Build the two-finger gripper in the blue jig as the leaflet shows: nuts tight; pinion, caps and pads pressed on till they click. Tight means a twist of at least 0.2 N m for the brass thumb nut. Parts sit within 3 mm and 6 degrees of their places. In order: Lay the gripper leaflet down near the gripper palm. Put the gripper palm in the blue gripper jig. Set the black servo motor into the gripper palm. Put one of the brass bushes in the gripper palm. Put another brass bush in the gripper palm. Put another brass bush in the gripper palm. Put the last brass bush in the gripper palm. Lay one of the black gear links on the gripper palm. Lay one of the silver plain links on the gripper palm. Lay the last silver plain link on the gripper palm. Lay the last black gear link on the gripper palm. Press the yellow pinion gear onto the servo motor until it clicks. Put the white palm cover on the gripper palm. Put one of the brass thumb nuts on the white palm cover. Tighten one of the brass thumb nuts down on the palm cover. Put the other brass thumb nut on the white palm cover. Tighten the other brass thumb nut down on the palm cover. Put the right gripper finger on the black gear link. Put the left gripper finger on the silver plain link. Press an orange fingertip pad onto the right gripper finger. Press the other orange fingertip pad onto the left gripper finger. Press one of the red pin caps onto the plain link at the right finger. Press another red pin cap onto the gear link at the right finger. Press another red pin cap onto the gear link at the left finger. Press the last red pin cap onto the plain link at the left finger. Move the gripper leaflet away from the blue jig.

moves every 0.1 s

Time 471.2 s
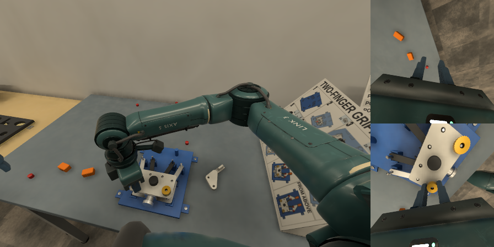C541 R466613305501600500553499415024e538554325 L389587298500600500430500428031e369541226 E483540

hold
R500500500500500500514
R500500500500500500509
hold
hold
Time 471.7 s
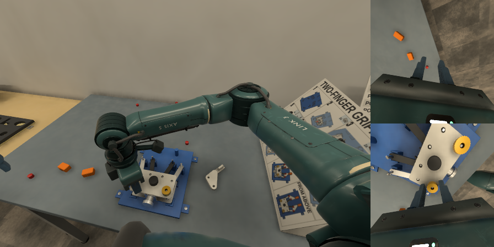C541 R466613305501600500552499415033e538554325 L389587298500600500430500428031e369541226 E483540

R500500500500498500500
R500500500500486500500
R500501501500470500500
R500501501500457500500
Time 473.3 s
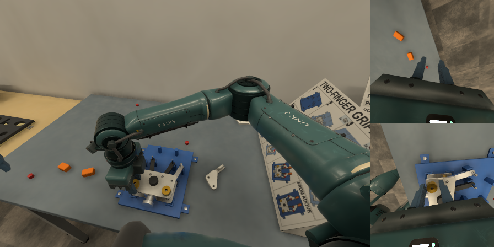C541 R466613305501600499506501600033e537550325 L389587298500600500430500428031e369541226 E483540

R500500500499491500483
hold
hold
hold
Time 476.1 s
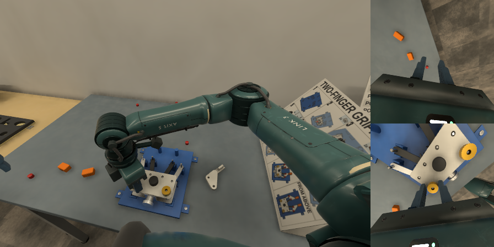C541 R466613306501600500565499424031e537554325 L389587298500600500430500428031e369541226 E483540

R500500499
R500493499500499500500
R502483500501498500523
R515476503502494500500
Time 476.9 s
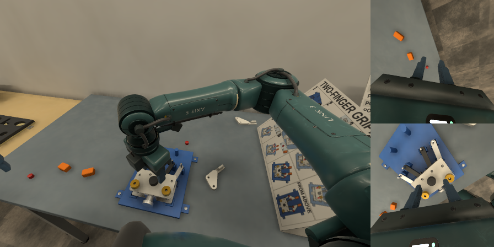C541 R484602309502600508579503439054e554546327 L389587298500600500430500428031e369541226 E483540

R560500513506482496500
R561500513506482495500
R561500512506482495500e560493485
R556506511506483495500e557495481
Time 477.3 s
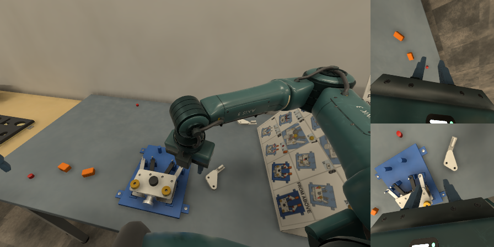C541 R509602314504598518593503462054e579544323 L389587298500600500430500428031e369541226 E483540

R551514511506485495500
R535526507504490495500
R517536504502495497500
R506536501
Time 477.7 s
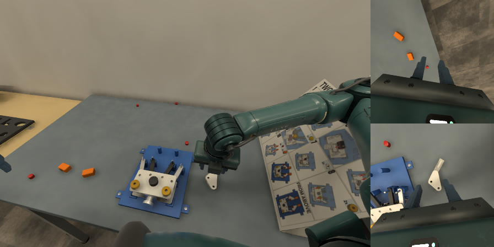C541 R525612317506597524598499478054e594548317 L389587298500600500430500428031e369541226 E483540

R502528500500499500500
R500515500
hold
hold
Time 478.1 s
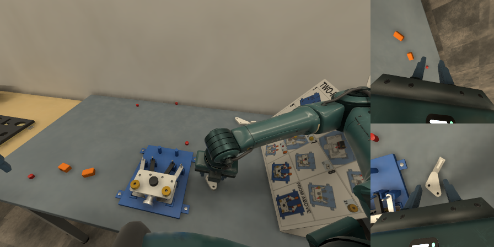C541 R525620317506597524598499479054e594552316 L389587298500600500430500428031e369541226 E483540

hold
R500500500
R500502500
R499507500500501500500
R499510500
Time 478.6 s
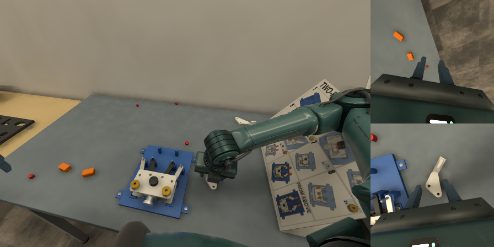C541 R525622317506597524598499478054e594553316 L389587298500600500430500428031e369541226 E483540

R500512499
R500510500
R500506500
R500502500500500500474
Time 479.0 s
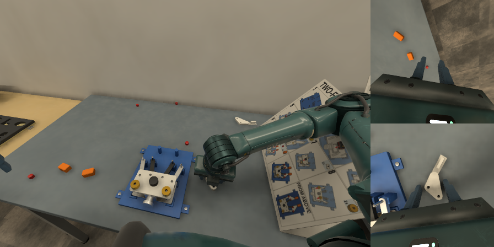C541 R525625317506597524598499478054e593555316 L389587298500600500430500428031e369541226 E483540

hold
hold
hold
hold
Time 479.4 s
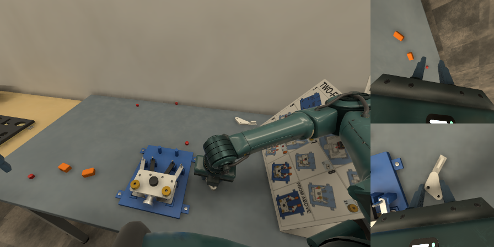C541 R525625317506597524597499478038e593555316 L389587298500600500430500428031e369541226 E483540

hold
R500496500
R500486500e500491501
R500472500e500483501
R500457500
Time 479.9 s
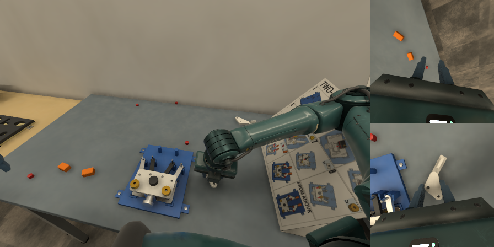C541 R525619317506597524597500478038e594551317 L389587298500600500430500428031e369541226 E483540

R494451502500496500500
R482459506499488499500
R467472511499479499500
R454486516499470500500
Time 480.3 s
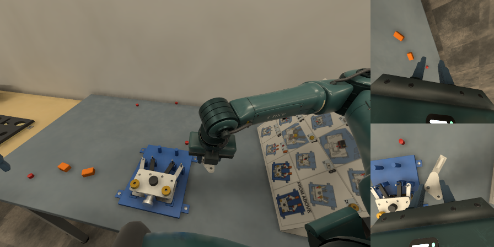C541 R520603319504597524599499490038e589543319 L389586298500600500430500428031e369541227 E483540

R448498518499465501500e468497514
R448507518500465501500e466501512
R456513515502471501500 Le500501500
R474518508502482501500
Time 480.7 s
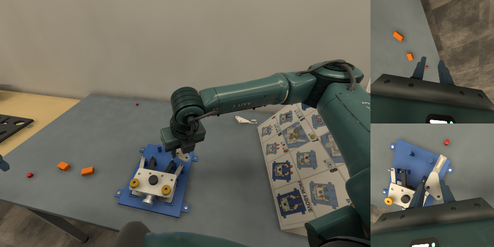C541 R497603327491597522591499541038e576542324 L389586298500600500430500428031e369541226 E483540

R489517504501492501500
R498512501
hold
hold
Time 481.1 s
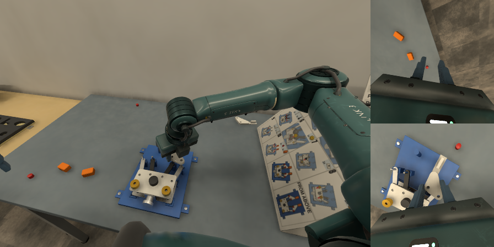C541 R494608328489597522588500548038e574545325 L389587298500600500430500428031e369541226 E483540

R500500500
R500501500
R499502500500499501500
R499503500
R500504500
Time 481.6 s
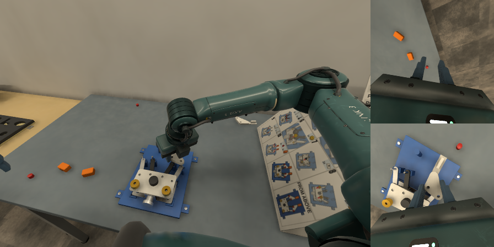C541 R494609328487597522587500548038e574545325 L389587298500600500430500428031e369541226 E483540

R500505500
R500506500
R500506500
R500505500
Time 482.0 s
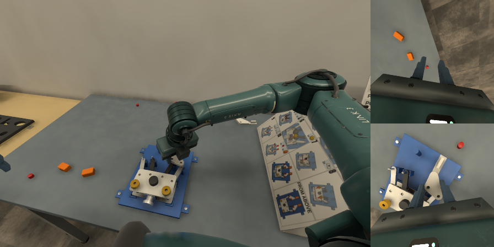C541 R494611328487597522588501548038e574547325 L389587298500600500430500428031e369541226 E483540

R500505500
R500505500
R500505500
R500505500
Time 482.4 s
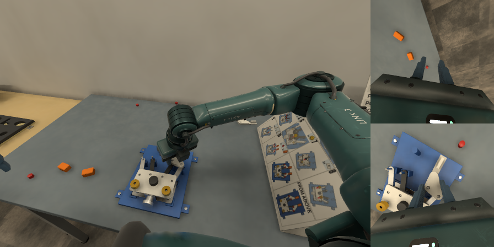C541 R494613328488597522588500548038e574548325 L389587298500600500430500428031e369541226 E483540

R500505500
R500504500
hold
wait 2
R500501500500500500514
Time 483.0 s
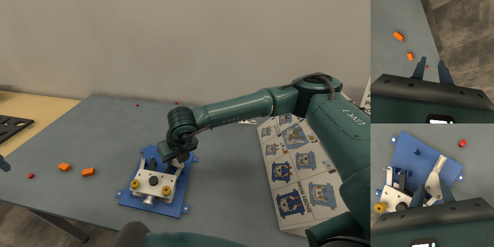C541 R494614328488597522588500548038e573548325 L389587298500600500430500428031e369541226 E483540

R500501501500500500506
hold
R499500500
hold
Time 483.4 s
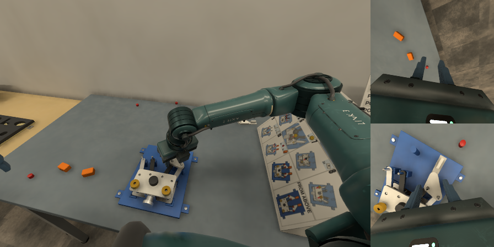C541 R494615328488597522588500548052e573548325 L389587298500600500430500428031e369541226 E483540

hold
hold
hold
R500498500
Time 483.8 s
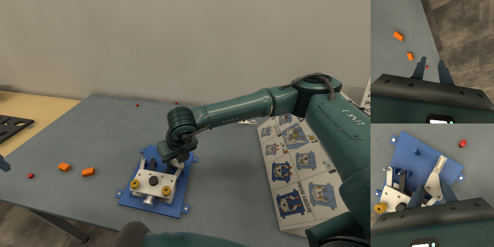C541 R494615328488597522588500548044e573548325 L389587298500600500430500428031e369541226 E483540

R500489500
R502478501500499500510
R511472509
R523471519499497499500
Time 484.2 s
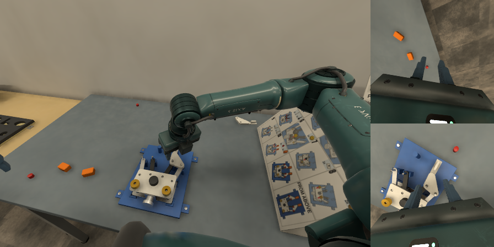C541 R497605331487597521587500550054e576545324 L389587298500600500430500428031e369541226 E483540

R535480530497495497500
R544492537497494496500
R548499541497494496500
R548500540496494497500
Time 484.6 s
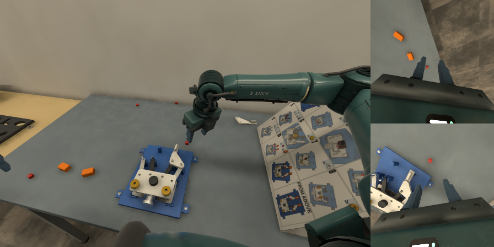C541 R515601346490598516582499557054e590543319 L389587298500600500430500428031e369541226 E483540

R549501540496493497500
R549501540497493496500
R548501540497493496500e511498493 Le500501500
R548500541497493497500e506497496
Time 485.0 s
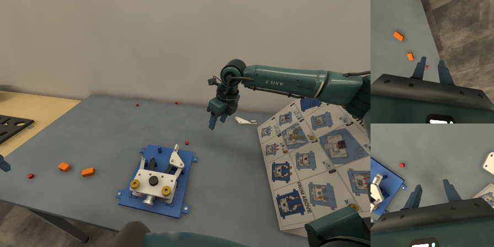C541 R536602364493599509576499565054e598543314 L389587298500600500430500428031e369541226 E483540

R548500541497494497500
R549501540497494497500
R549501540497493497500
R548501540497493496500
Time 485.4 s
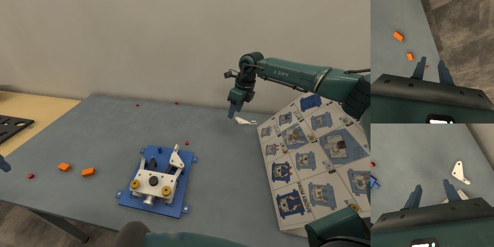C541 R557602381496600503569500572054e598544314 L389587298500600500430500428031e369541226 E483540

R542506537497493497500
R539511534497494497500
R528523525498496498500
R515536513
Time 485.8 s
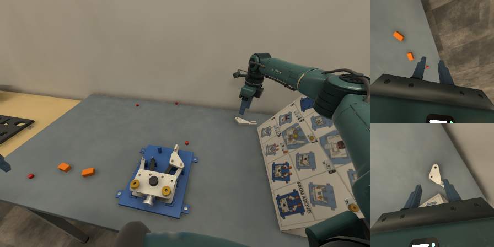C541 R571609393498600499564502577054e587547320 L389587298500600500430500428031e369541226 E483540

R506539505500499499500
R502532502
R499518501
hold
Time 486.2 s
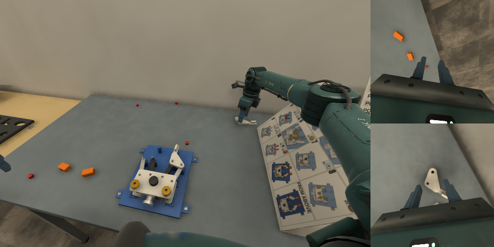C541 R572620394499600499564501577054e583553322 L389587298500600500430500428031e369541226 E483540

hold
hold
R499505500500500499500
R499511499
R499513499501500499500
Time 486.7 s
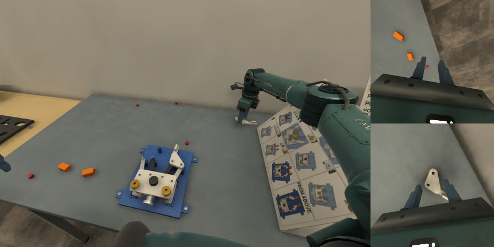C541 R572622394500600499563501577054e582554322 L389587298500600500430500428031e369541226 E483540

R500511500
R500507500500500500500
R500504500500500500474
R500501500500500500500
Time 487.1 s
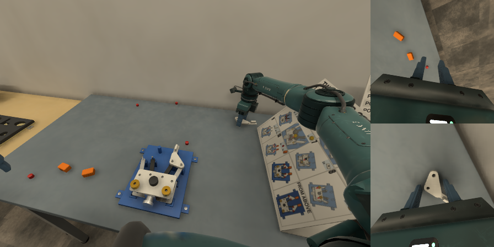C541 R572625394500600500563500577049e582555321 L389587298500600500430500428031e369541226 E483540

hold
hold
hold
hold
R500498500
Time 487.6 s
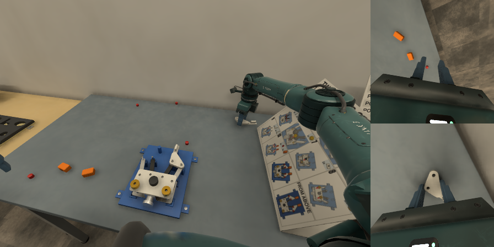C541 R572625394500600500563500577038e582555322 L389587298500600500430500428031e369541226 E483540

R500489500
R500477500
R500461500
R497451498500499500500
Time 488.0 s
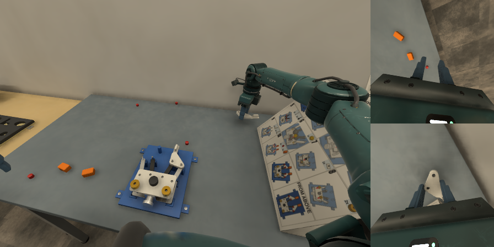C541 R572613394500600500563500577038e585551321 L389587298500600500430500428031e369541226 E483540

R486455491500495500500
R472467483499489500500
R458482475499484500500
R450493469499481500500e507493496
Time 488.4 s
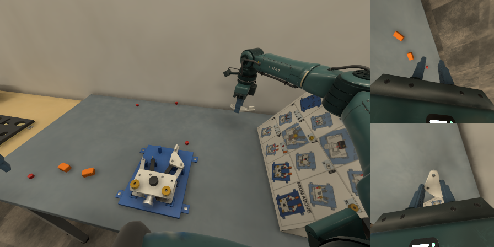C541 R558601386501600500548500588038e590544319 L389587298500600500430500428031e369541226 E483540

R446499466499479500500e503493497
R446501466499479501500
R446501467499479501500
R445500467499479501500
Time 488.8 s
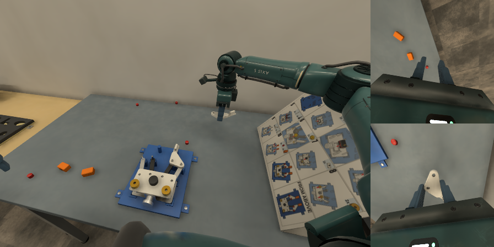C541 R535601371500600499519500598038e589542319 L389586298500600500430500428031e369541227 E483540

R446500467500479500500
R445500466500479500500
R446500467500480501500
R446501467499479501500
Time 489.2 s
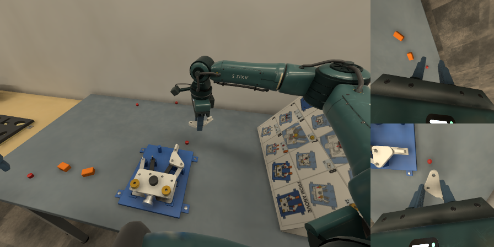C541 R512601357500600500488500599038e580542323 L389586298500600500430500428031e369541227 E483540

R446501467499479500500
R446500467500479500500
R447499467500480501500e459498507
R447500467500480501500e458496504
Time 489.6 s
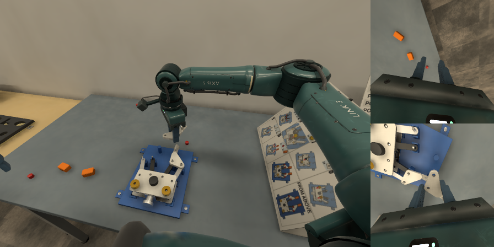C541 R489601343500600499458501591038e564542326 L389587298500600500430500428031e369541226 E483540

R449506468500480500500e455501502 Le500499500
R455512472500482500500
R469517481500488501500
R486520491500495501500
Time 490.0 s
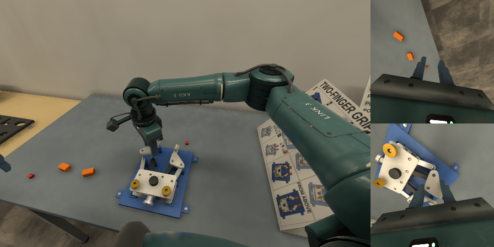C541 R473607333501600500440501580038e547544327 L389587298500600500430500428031e369541227 E483540

R496512498
R499504499500499500500
hold
hold
hold
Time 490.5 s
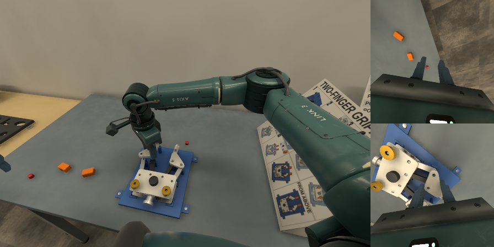C541 R473609332500600500439501579038e546546327 L389587298500600500430500428031e369541226 E483540

R500501501500501500500
R500502501
R500504500499501500500
R500505500
